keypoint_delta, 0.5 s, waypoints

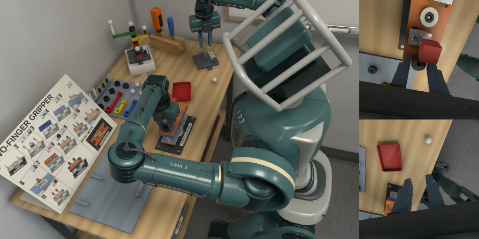R 34 675 989, -1 100 0, 99 1 17, 24. L -134 807 677, 0 100 0, 93 0 -36, 29. Base. Camera 931, -8 75 66, 99 10 0

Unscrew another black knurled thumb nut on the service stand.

R500500500 L500500500485501480512501519
